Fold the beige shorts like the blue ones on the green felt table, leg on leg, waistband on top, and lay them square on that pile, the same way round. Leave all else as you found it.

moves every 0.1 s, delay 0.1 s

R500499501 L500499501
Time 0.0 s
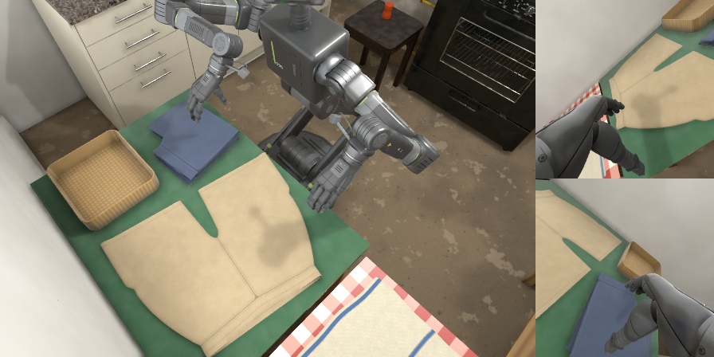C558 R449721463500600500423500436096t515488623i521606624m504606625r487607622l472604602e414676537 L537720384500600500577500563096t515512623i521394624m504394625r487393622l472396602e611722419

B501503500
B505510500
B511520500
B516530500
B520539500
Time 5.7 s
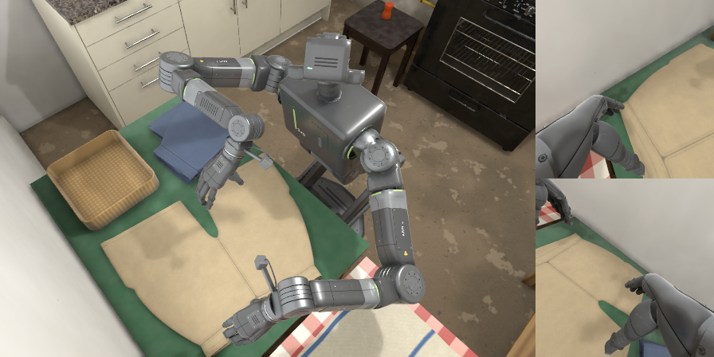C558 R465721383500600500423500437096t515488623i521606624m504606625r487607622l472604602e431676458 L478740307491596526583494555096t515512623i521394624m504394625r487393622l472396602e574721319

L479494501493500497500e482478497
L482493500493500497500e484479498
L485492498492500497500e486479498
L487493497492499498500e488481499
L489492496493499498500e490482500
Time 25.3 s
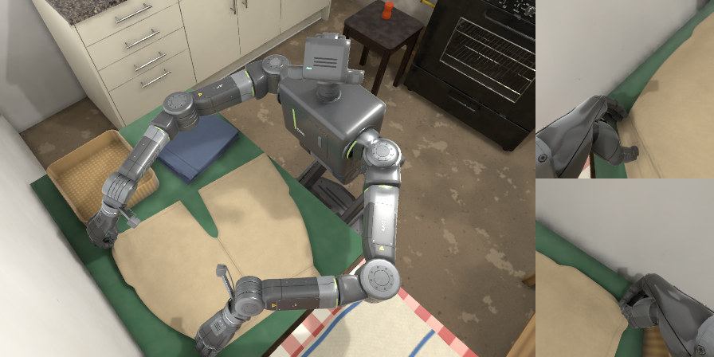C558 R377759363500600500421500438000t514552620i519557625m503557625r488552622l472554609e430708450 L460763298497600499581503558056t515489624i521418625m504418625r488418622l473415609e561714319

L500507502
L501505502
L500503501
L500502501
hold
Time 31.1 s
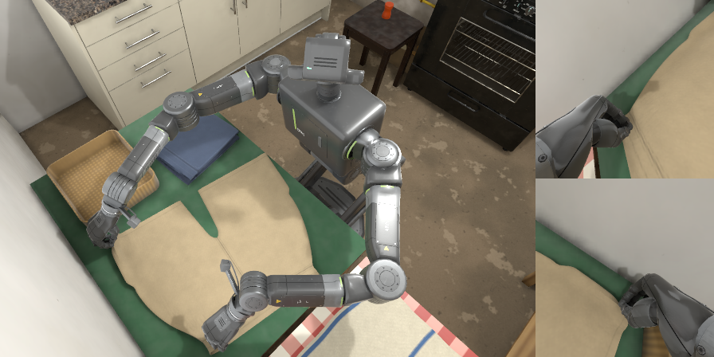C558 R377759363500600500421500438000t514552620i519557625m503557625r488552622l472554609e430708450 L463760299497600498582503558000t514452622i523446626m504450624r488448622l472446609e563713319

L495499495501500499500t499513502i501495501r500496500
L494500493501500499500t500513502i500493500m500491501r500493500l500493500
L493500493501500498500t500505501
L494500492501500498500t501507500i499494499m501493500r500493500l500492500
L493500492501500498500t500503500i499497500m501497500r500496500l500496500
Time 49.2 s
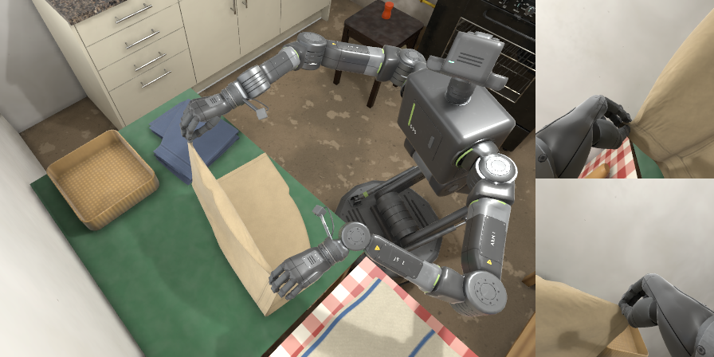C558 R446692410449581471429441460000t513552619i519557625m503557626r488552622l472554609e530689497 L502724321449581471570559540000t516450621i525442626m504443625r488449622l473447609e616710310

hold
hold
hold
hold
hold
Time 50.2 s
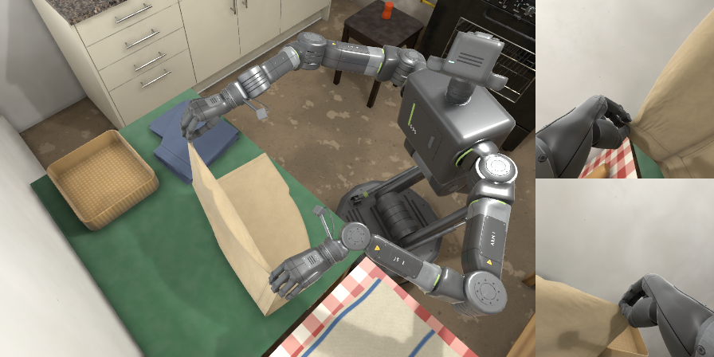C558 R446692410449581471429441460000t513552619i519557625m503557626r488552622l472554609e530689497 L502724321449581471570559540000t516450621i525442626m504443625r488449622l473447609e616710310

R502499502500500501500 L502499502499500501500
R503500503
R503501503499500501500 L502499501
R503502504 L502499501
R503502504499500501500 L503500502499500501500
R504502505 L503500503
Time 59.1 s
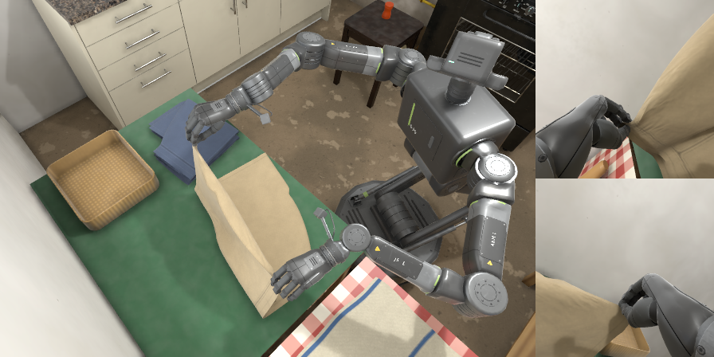C558 R449700413447579470431439461000t513552619i519557625m503557626r488552622l472554609e530694504 L505729322447579470569561539000t516450621i525442626m504443625r488449622l473447609e618712310

R511513509 L508507505500500501500
R512514509499500501500 L509507506499500501500
R512514509 L509507505499500501500
R512514510499500501500 L508507505499500502500
R512512509499500502500 L508507505
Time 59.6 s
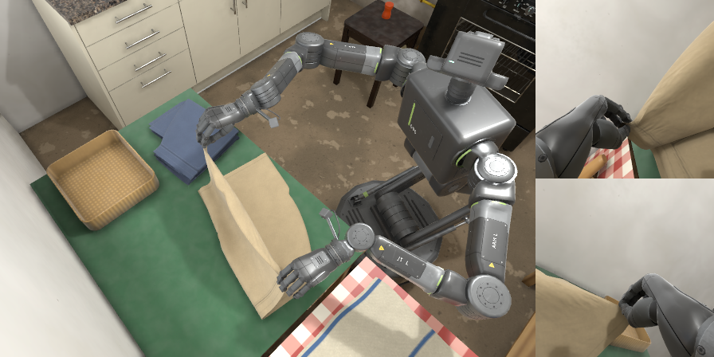C558 R454708417446578469432438462000t513552619i519557625m503557626r488552622l472554609e532701512 L508733324446578469568562539000t516450621i525442626m504443625r488449622l473447609e622715309

R511512508 L508506505499500501500
R510510508 L507505505
R509508507 L506504504
R507506506500500501500 L505503503500500501500
R504503503 L504501502
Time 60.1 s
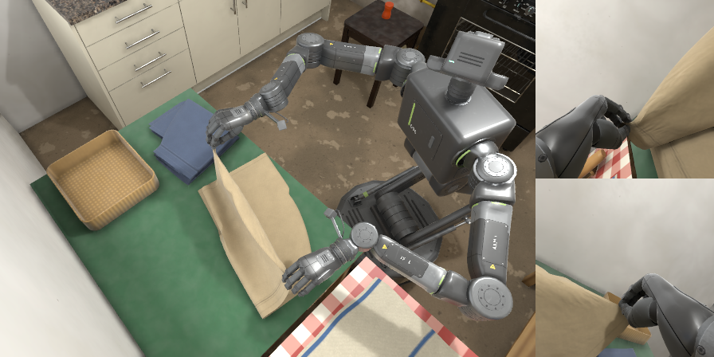C558 R459714421444577469433436462000t513552619i519557625m503557626r488552622l472554609e533705518 L512737326444577468567564538000t516450621i525442626m504443625r488449622l473447609e624717309

hold
hold
hold
hold
hold
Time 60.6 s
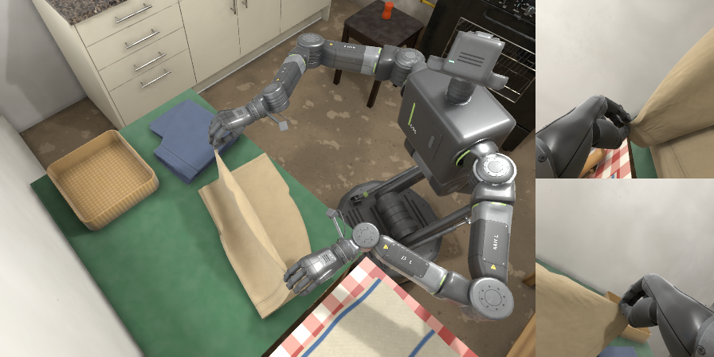C558 R459714421444577469433436462000t513552619i519557625m503557626r488552622l472554609e533706518 L512737326444577469567564538000t516450621i525442626m504443625r488449622l473447609e624717309

hold
R505502503 L503501502
R509507506499500501500 L505503503499500501500
R512511509 L507504504
R513512509 L507504505
R514514510500500501500e506508514 L508505505500500501500
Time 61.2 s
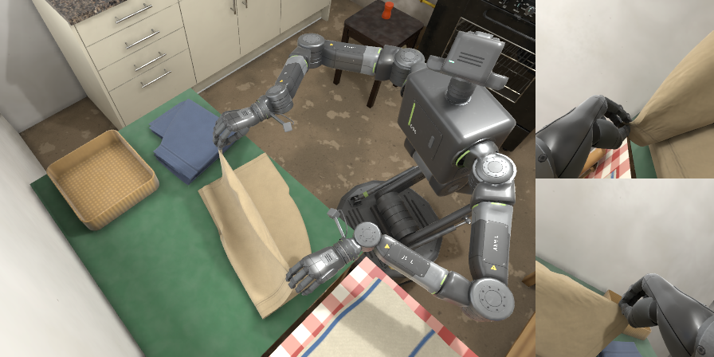C558 R464720424443576468434435463000t513552619i519557625m503557626r488552622l472554609e535709522 L515740328443576468566565537000t516450621i525442626m504443625r488449622l473447609e625718309

R516516511499500501500e507508515 L509507505499500501500
R519519512499500501500 L510508506499500501500
R520519513 L511508507499500501500e504501499
R521522514499500501500 L511510507499500501500
R522523515 L511509508499500502500
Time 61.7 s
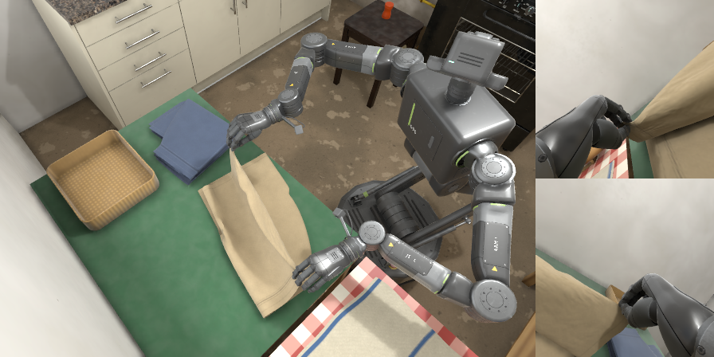C558 R474731431441574467435433464000t513552619i519557625m503557626r488552622l472554609e540716531 L520745331442574467565567536000t516450621i525442626m504443625r488449622l473447609e628720308

R523524515500500502500 L512511509
R524523515499500502500 L512511509499500502500
R523523515 L511511508
R522523514499500501500e514509516 L511511508499500502500
R520521513500500502500 L510510508
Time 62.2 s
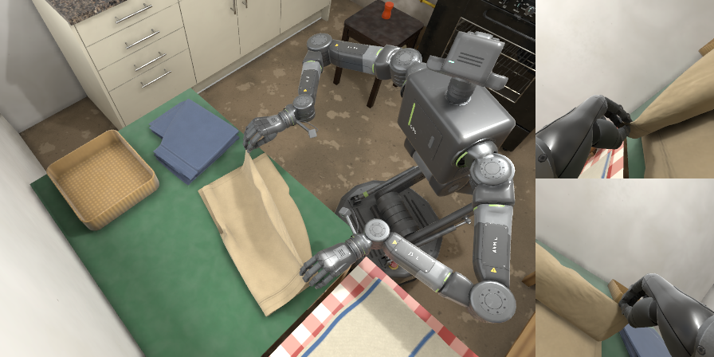C558 R485742438440572466437431465000t513552619i519557625m503557626r488552622l472554609e548723541 L525750335440572466563570535000t516450621i525442626m504443625r488449622l473447609e630723309

R518519511500499502500 L508509507500500501500
R516516509499499501500 L507507506499500502500
R514514508499500501500 L506507505
R512511507 L505506504499500501500
R509510506499500501500 L504505504499500501500
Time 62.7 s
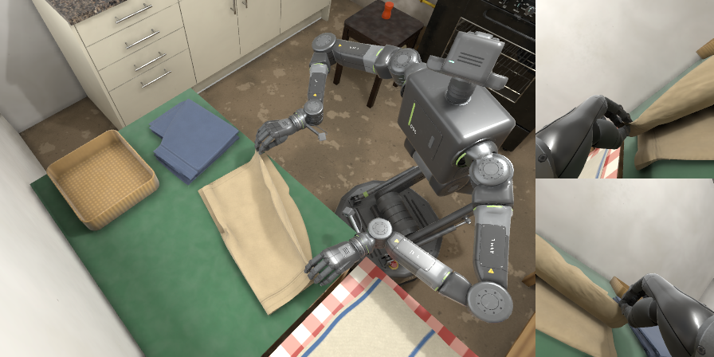C558 R493751443438570465439429466000t513552619i519557625m503557626r488552622l472554609e554727546 L528755338438570464561572534000t516450621i525442626m504443625r488449622l473447609e631727309

R508509505 L504504503
R507509504500500501500 L504504503500500501500
R506507503500500501500 L504503502500500501500
R505506503 L503502502
R505505503 L502502502
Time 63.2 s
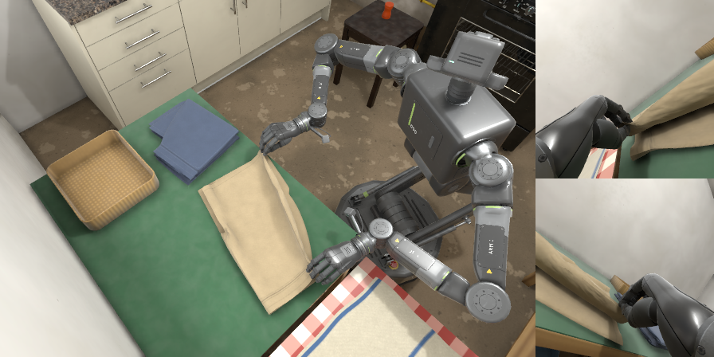C558 R496756445437569464440427466000t513552619i519557625m503557626r488552622l472554609e557729548 L530757339437569464560573534000t516450621i525442626m504443625r488449622l473447609e631728310

R504504502 L502502502500500501500
R503504502500500501500 L502501501
R502503502 L502500501
R502501501
hold
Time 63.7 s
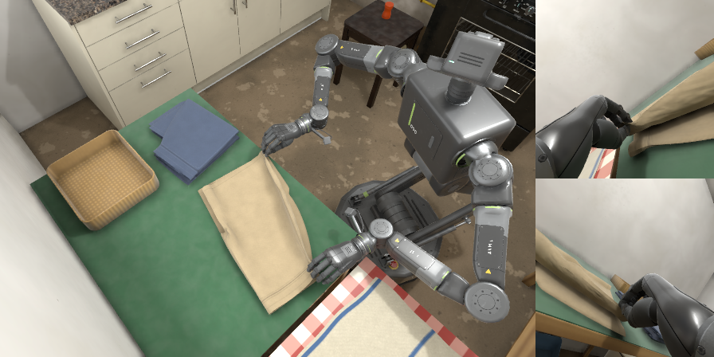C558 R497758445436568464441427466000t513552619i519557625m503557626r488552622l472554609e558730548 L530758340436568464559573534000t516450621i525442626m504443625r488449622l473447609e631729310

R501499500 L501499500
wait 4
R502501502 L502500501
R504503503 L504501502i494520491
R504503503t504513493i501486495m501492496r500501500l500501500 L504501503t502485492i495516494m500507497r500498500l500498500
R503502502t503496501i501495498m501498498r500505500l500505500 L503501502t501501500i498507498m500502499r500495500l500494500
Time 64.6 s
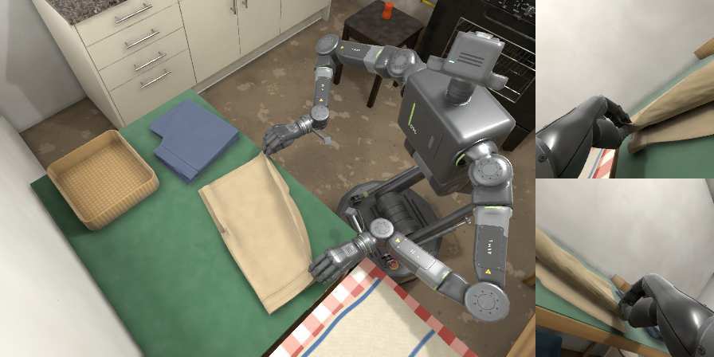C558 R498759446436568464441427466000t513552619i520556625m503557626r488552622l472554609e558730549 L531759340436568464559573534000t513450620i520441626m503443625r488448622l473447609e632729310

Rt502483505i501503501m501503500r500508500l500508500 L502500501t502515503i501500499m501497500r500492500l500493500e498497500
R502499501t502483505i500502501m501502500r500506500l500506500 L502498501t501515504i499501499m501499500r500494500l500494500
R502497501t501483504i500507501m500507501r500508500l500507500 L502497501t502519503i499495499m501494499r500492500l500493500
R502497501t500494501i500502500m500502500r500502500l500502500 L502497501t501509501i500497500m500497500r500497500l500496500
R502496501t500493500i500507500m500507500r500506500l500507500 L502496501t500507500i500493500m500493500r500493500l500493500
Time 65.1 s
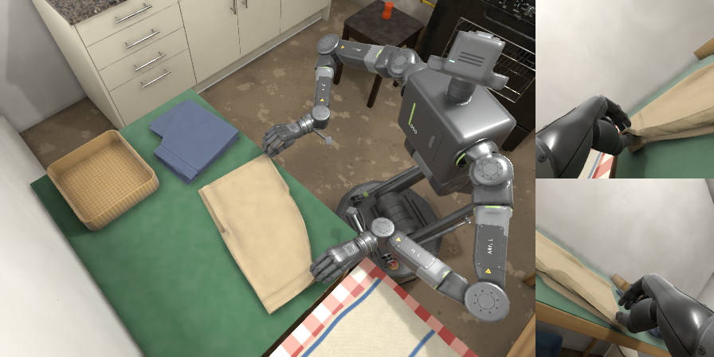C558 R499759447436568464441427466014t515532625i521561626m504561625r488562622l472564609e559730549 L532759341436568464559573534017t515470624i521438625m504438625r487438621l472436609e631729310

R502496501t500499500i500501500m500501500r500501500l500501500 L502496501t500501500i500497500m500497500r500497500l500496500
R503496502t500494500i500506500m500506500r500506500l500506500 L503497502t500505500i500493500m500493500r500493500l500493500
R505496503t500498500i500502500m500501500r500502500l500502500 L505497503t500502500i500497500m500497500r500497500l500497500
R508497505t500493500i500507500m500507500r500507500l500507500e502495504 L508497505t500506500i500494500m500494500r500494500l500494500
R510497506t500498500i500502500m500501500r500501500l500501500e503494506 L510496507t500503500i500498500m500498500r500497500l500498500
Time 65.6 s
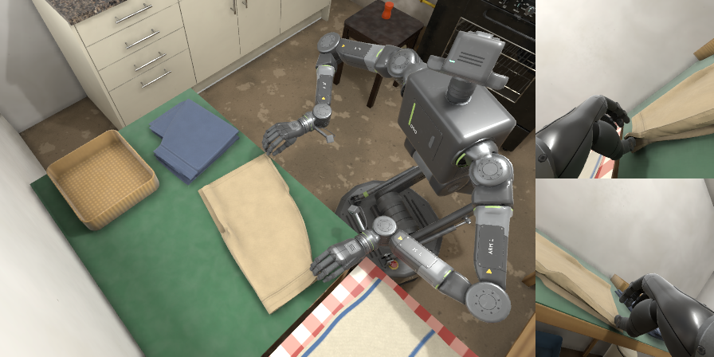C558 R501758448436568464441427466025t515527624i521567626m504567625r488568622l472570609e560729551 L534758342436568464559573534028t515475624i521431625m504431625r487431622l472429609e632728310

R511496507t500494500i500506500m500506500r500506500l500506500e505495507 L511496507t500506500i500494500m500495500r500494500l500494500
R512497507t500498500i500501500m500501500r500501500l500501500e507495507 L512496508t500503500i500498500m500498500r500498500l500497500
R511496508t500493500i500506500m500507500r500507500l500507500e507495507 L512497507t500506500i500494500m500494500r500495500l500494500
R510496507t500498500i500501500m500502500r500501500l500501500e506495507 L510496507t500503500i500498500m500497500r500498500l500498500
R509497506t500494500i500506500m500506500r500506500l500506500e505496505 L508497506t500505500i500495500m500495500r500495500l500496500
